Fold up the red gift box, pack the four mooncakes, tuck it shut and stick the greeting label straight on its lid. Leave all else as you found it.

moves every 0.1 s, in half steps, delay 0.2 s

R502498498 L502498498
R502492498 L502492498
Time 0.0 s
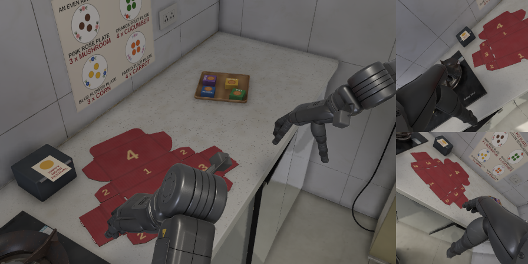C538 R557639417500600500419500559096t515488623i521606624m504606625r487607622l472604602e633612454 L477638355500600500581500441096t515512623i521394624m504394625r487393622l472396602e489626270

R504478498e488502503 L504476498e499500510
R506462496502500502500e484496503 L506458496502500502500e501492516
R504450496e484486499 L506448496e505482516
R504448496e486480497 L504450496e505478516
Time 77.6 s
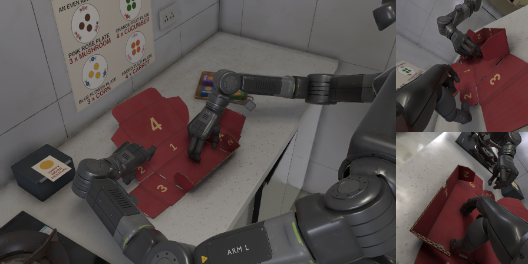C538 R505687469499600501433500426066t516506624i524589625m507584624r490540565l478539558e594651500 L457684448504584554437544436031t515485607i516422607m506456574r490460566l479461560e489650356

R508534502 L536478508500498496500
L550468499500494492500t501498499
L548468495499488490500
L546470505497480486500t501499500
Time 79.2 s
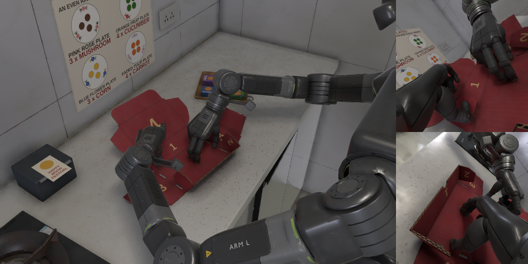C538 R505687470499600501432500426066t516506624i524589625m506584624r490540565l478539558e594651500 L473682468510584553485554417030t517484607i516422607m506456574r490460566l479461560e493656353

Lt499500500
Lt499500500
R506520500 L498482494t499501500
R504496498 L497448482496502500500
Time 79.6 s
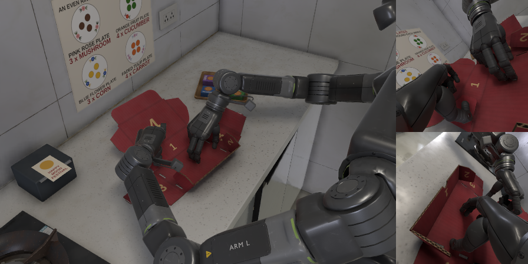C538 R505687470499600501432500426066t516506624i524589625m506584624r490540565l478539558e594651500 L473682468510584553485554417030t516484607i516422607m506456574r490460566l479461560e493656352

R493484484 L493438455490506503500t499501500
R472484462t500500501i500497500r500500501l500500501 L490458423484510505500
R463492450 L490482399480514505500
R467506454 L488490393478514505500t501500500e486462435
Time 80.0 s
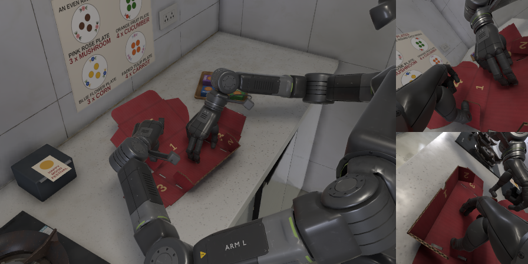C538 R504686468501600501433501426064t515508624i524588625m507586625r490540565l478539558e593651500 L471673461510587549482550415030t515485607i516422607m506456574r490460566l479461560e489652348

R478520471 L488492397478514507500e488460439
R491532487 L488498399476514507500
R502534498t500500499 L485518409474512506500
R506534502i500503501m500505501 L476548428469508508500
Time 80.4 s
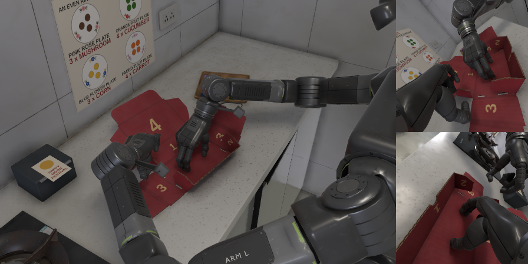C538 R497687459500600501433501426061t515507625i524584625m507583625r490540566l478539559e585651495 L468672436509594532470533410031t516485607i516422607m506456574r490460566l479461560e486642331

Ri500504501m500505501 L469576446467504510500
Rm500506501 L468588460467502510500
Ri500506501m500506501 L476574473475500509500
Rt500502501m500506501 L487536489
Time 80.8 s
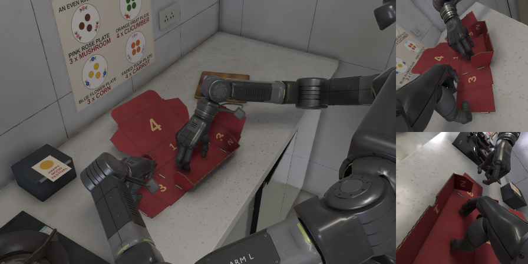C538 R497687459499600500433500426062t515506624i524583625m506584625r490540566l478539559e585652495 L464683424505599513466514407031t516485607i516422607m506456574r490460566l479461560e486641329

Ri500507501 L494508498
Ri500508501m500505501
Rt500502500i500508500
Ri500509500 L500502504
L500512508500502498500
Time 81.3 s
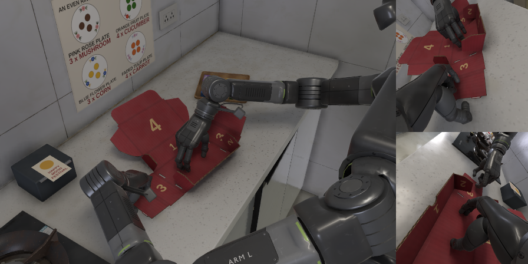C538 R497687459499600500433499426064t515507625i524583626m506588625r490540566l478539559e585652495 L461690421502600505466506406031t516485607i516422607m506456574r490460566l479461560e486642330

Ri500510500 L501520512502504498500
Rm500502501 L507516516
Ri500511499 L511506517504500498500
Rm500501501 L509500513514500493500
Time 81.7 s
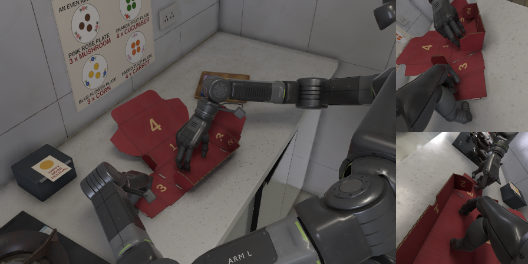C538 R497687460499600500433499426064t515507624i523584626m506588625r490540566l478539559e585652495 L462692423502600506464507407030t516485607i516422607m506456574r490460566l479461560e486643332

Ri501512499 L504492504529500488500t500499500e511514477
L502482502535500486500
Rt500505501i500501500 L500476500533500488500
Rt500506501i501500500 L496488498510500497500t501498499
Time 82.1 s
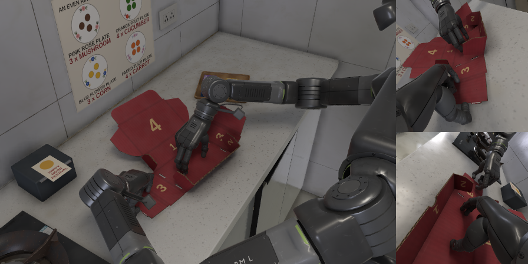C538 R496687459499600501433500426070t515505624i524593625m506586624r490540566l478539559e585651495 L463690423507598519465520409032t515486608i516422607m506456574r490460566l479461560e488645330

Ri500497500 L492508496482500505500
Rt500507500i500496500 L494522500465500512500
Ri500494500 L498526504465500514500
Ri499494501m499503503 L505518510477500509500t500501500
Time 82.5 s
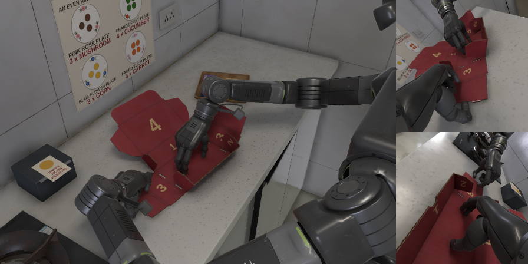C538 R497687459499600502433501426069t515505625i524593625m506586624r490540566l478539559e585651495 L462690422506598516465517408030t516484607i516422607m506456574r490460566l479461560e487644329

Rt500507500i499493501 L509508513494500502500
Rt500508501i499493501 L509500511514500493500
Ri500493501 L504494504527500488500
Ri500493500 L502490502529500488500
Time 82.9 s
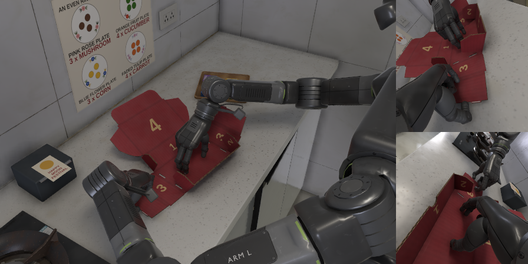C538 R497687459499600501433500426068t515505624i524590625m506586625r490540566l478539559e585651495 L462692424503600508464508407031t515485607i516422607m506456574r490460566l479461560e486643332

Rt501509500i500493500m500504502 L502488502525500491500t501499500
Rt501510500i500493500 L500488502523500491500
Rm500505502 L500486502521500491500
Rt501510499 L502486502521500491500
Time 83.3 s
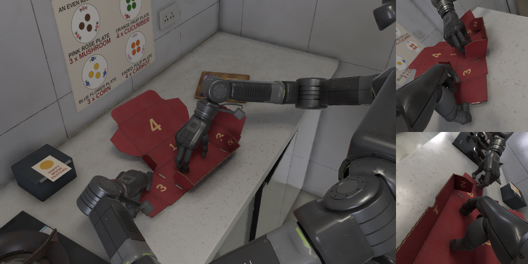C538 R497687459499600501433500426065t515506625i524587625m506585625r490540566l478539559e585651495 L463689424510596527466529411031t515485608i516422607m506456574r490460566l479461560e489647327

L502484504521500491500
L502484504521500491500e509510488
Rt501506500 L502482504520500493500t502498499
Rt501504500m500506502 L506470508520502493500
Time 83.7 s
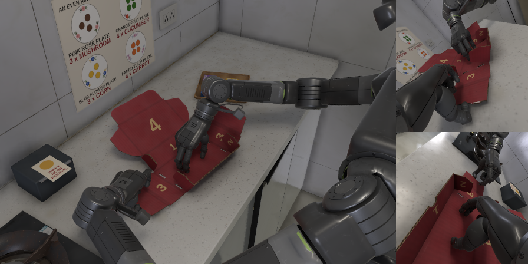C538 R496687459499600501433499426060t515511624i524586625m506585625r490540566l478539559e585652495 L463686424516590540468543416031t515485607i516422607m506456574r490460566l479461560e491650326

L513456515518504493500
Rt500502501i499496500 L521448523512506495500
Rt500501501m500507502 L526450530506506496500
Rt500500501 L532450536502508498500
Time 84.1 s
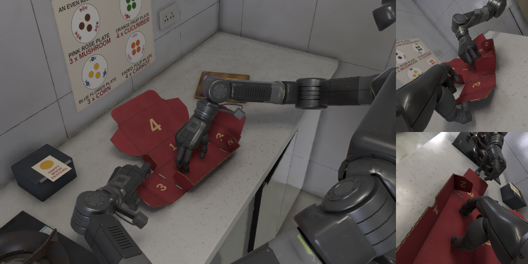C538 R496687459498600501433499426059t515512624i524585625m506585625r490540566l478539559e585652495 L464679425519585549468553422030t516484607i516422607m506456574r490460566l479461560e492651325

Rt500499501m500507502 L538452542500508498500
Rt500498500i500497500 L545454551500512498500
Rt500497500i500498500m500508502 L551458557502514498500e486488537
Rt500496500 L556470563500514500500
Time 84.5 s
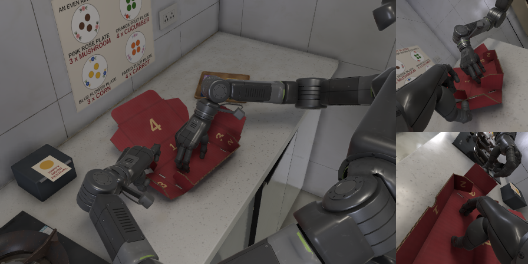C538 R496687459499600501433500426058t515512625i523585625m506585625r490540566l478539559e585651495 L472668434524584549463554425029t517484607i516422607m506456574r490460566l479461560e489649330

Rt500495500 L560480568500514500500t500501500
Rt500494500i500499500 L562494572500514500500
L558504568500514500500
Rt499493501i500500501m500509502 L537506544500510500500
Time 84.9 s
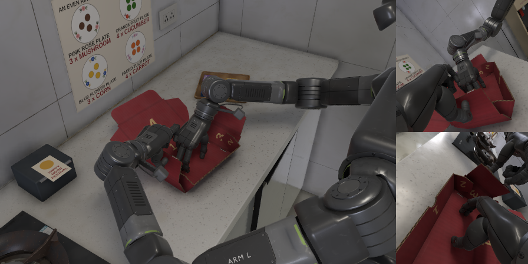C538 R496687459499600501433500426058t515512624i523585625m506585625r490540566l478539559e585652495 L483663445528584546456554428029t517484607i516422607m506456574r490460566l479461560e488647337

Rt499492501 L509502513t499501500
Rt499491500 L477494477
Rt499489499m500509501 L455490451e494488466
R508536506t499488499i500501500 L445482441e492482459
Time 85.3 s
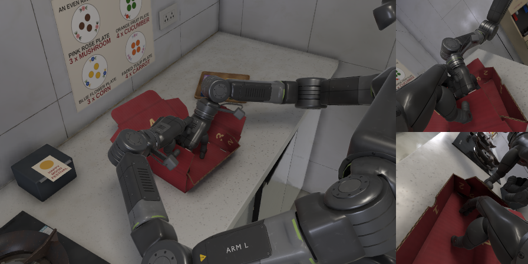C538 R496687459499600501433500426058t515512625i524584626m506586626r490540566l478539559e585651495 L488663450531584545452554431030t516485607i516422607m506456574r490460566l479461560e488649344

L447474443e492480465
Ri500501500 L449462447e492476469
L457454455e491474477
Rt500496500i500502500 L473466474e495482488
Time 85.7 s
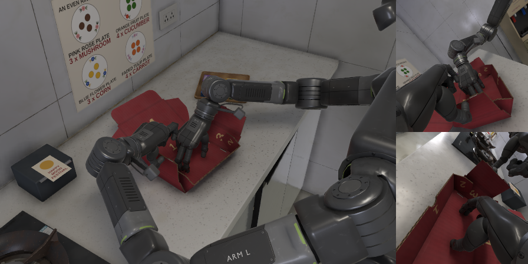C538 R497687459498600500433499426066t515505624i524585626m506586625r490540566l478539559e585652495 L478658438531584545452554431031t516485607i516422607m506456574r490460566l479461560e486644337

Rt500497500 Le498492496
hold
Rt500499500
Rt500501500
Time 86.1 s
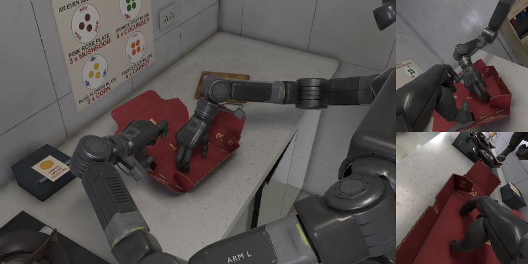C538 R497687459498600500433499426069t515503624i524586626m507587625r490540566l478539559e585652495 L474654434531584545452554431031t516485607i516422607m506456574r490460566l479461560e485642335

Ri500502499 Lt500501501i500498501m500500501
Rt501503500 Lt501509508i499487505m499496512r500501504l500500501
Rm499506502 Lt502524512i501467505m498473534r498491529l501501514
Rt501504500 Lt501538506i504458500m498436537r496456547l497480540
Rt501505500 Lt498541491i506465494m499423519r496418534l492438538
Rt501506501i500501501 Lt497527488m500445501r497420507l489417508
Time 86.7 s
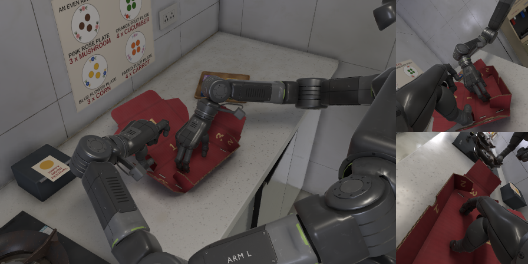C538 R497687459499600501433500426069t515503624i524586625m507588625r490540566l478539559e585652495 L474654434531584545452554431052t517495616i515406613m505451591r490461576l479462564e485642335

Rt501507501 Lt498514490m500476494r501452490l493437484
Rm499505503 Li500498499m500490496r502483491l499472481
Rt501508500 Lm500494497l501492491
R506522502m499504502 L498500496494494494500t500493506i500505505m500504505r501506506l503506506
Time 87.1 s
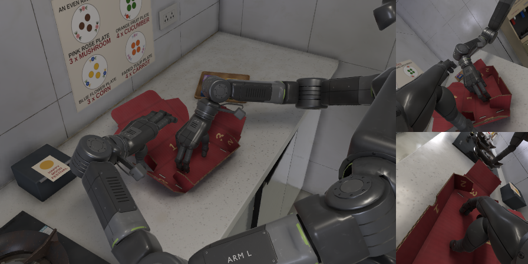C538 R497687459498600501433499426069t515504624i524587625m506588625r490540566l478539559e585652495 L475654434531584545452554431096t515535608i521371607m504375611r486372606l469380589e485642335

R506502502t501509500 L497502490487486485500t500487510i500511509m500512510r500511510l502509510
R513490513m499503502 L497502486479480479500i500512510r500511509
R524486527502502496500t500500501i500499500 L499498484477478479500t500496502i500502501m500501499r500504503l501502502
R532494534t499496500m500499500 L505494484477476479500t500506496i500501501m500502501r500503501l500501501
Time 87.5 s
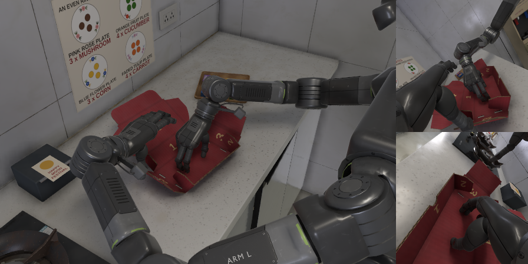C538 R497687460500600501433501426063t516511624i524588626m506590626r490540566l478539559e586651495 L474654433534584542460553425096t515527614i521378614m504379617r488378612l471383593e485641332

R527510526m501496499e525498516 L505492484477476479500t500503498i500502501
R517524515m501495499 L503494486475476477500l500501501
R508532506m501496499 L501494488475476477500t500497502
R506536504t500499500m500495499 L499496490477478479500t500496503
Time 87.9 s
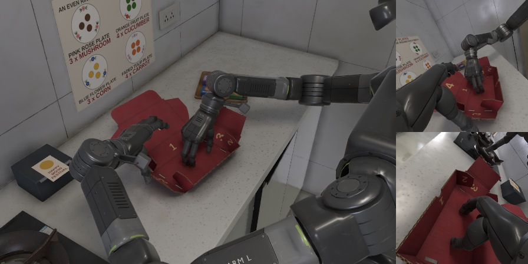C538 R502687465500600501432501427065t515508624i524587626m506591626r490540566l478539559e591651499 L474654429541585534482544412096t515528614i521382616m504382618r488382615l471385594e485638327

Rm500494500 L498496494477478479500t500492504i500505502m500503501
Rm500494500 L496494498477476477500t500499501i500500501m500499500e495476490
Rm500495500 L494492502477476477500t501500500i500499500m500499500
Rm500495500 L494492504477476479500t500502499
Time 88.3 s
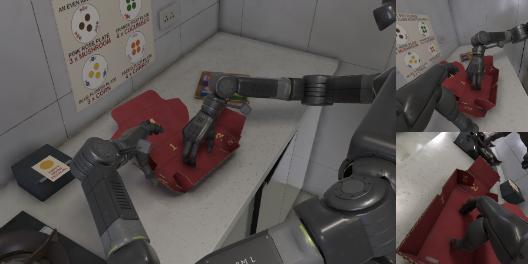C538 R501687465499600501432500427065t515507624i524586625m506588625r490540566l478539559e591651498 L474652427550582527503529404096t515522617i521385618m504384619r488382615l472385595e485634325

Rm500495500 L494494504477476479500
L496496506479476477500
Rm500497501 L495500510479474477500
Rm500498501 L495500514481472479500
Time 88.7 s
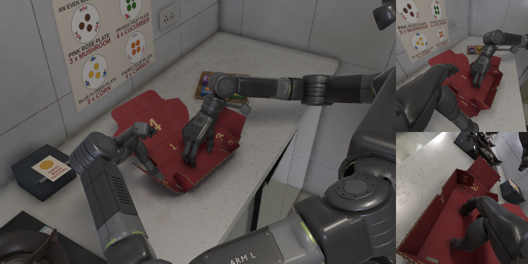C538 R501687465499600500432500427064t515507624i524586625m506586625r490540566l478539559e591651498 L474651427557578524521514403096t515523617i521383618m504383619r488382615l472385595e484631324

L497502516481472479500
Rm500499501 L499506518483472479500
L501510524487470479500
Rm500500501 L502516532491466481500
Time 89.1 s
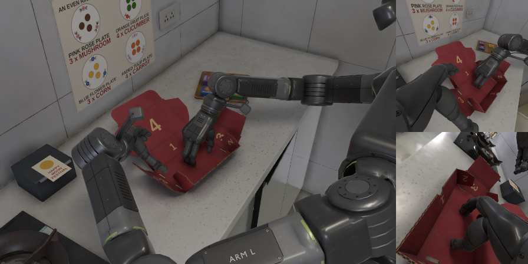C538 R501687465499600500432500426063t515507624i524586625m506585625r490540566l478539559e591651498 L473651429566571526543493410096t515523617i521383618m504383619r488382615l472385595e483629325

Rt500500501 L506524540493466482500
L505528548495464484500e497500510
Rm500501501 L505532552497464486500
L503532556499462486500
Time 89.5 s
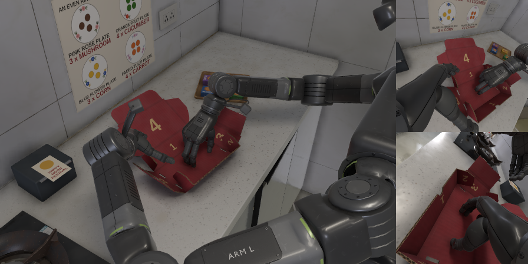C538 R501687465499600501432500426063t515507624i524586625m506585625r490540566l478539559e591651498 L474654435568564536559482421096t515523617i521383618m504383619r488382615l472385595e483629326

L503534558499462486500
Rt501500500m500502501 L497540552501464486500
L493548546503470486500
L490546531503478490500
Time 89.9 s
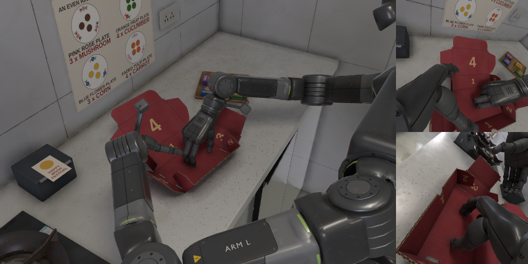C538 R501687465499600501432500427063t515508625i524586625m506585625r490540566l478539559e591651498 L474661448561557554577473442096t515523617i521383618m504383619r488382615l472385595e482631331

hold
Rt500499500m500502502 L498506504
hold
Rm500503502 L500500502
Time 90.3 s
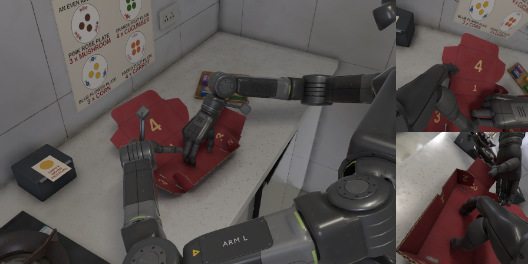C538 R502687465499600501432500426063t515508625i524587625m506585625r490540566l478539559e591651498 L473668453557553563582469451096t515523617i521383618m504383619r488382615l472385595e483634334

L500502502
L506506496
Rt500499500 L515512491
Rm499504501 L519512485502500502500
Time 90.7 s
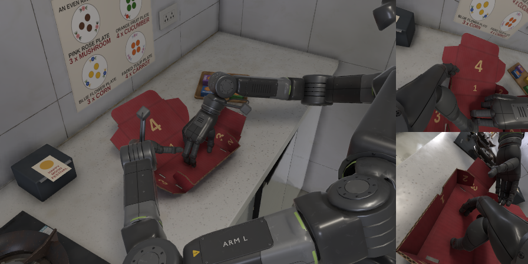C538 R502687465499600501432500426063t515508624i524586625m507585625r490540566l478539559e591651498 L473669453557553563582470451096t515523617i521383618m504383619r488382615l472385595e483634333

Rt500498500 L521508483504500506500
L523502483506500508500
L525502481505500510500e506498470
Rm500505501 L527506482507500512500m498502500
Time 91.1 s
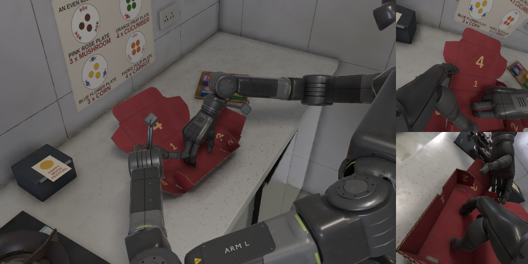C538 R502687465499600501432500426063t515508624i524587625m506585625r490540566l478539559e591651498 L478670449555554564583475450096t515523617i521383618m506381618r488382614l472385595e484635328

Rm500505502 L527508482507500514500r500500501
L529510482507500512500m497503501
Rt501497500 L527514482507500512500r500501501
L527518482507500510500m496504501r500502501
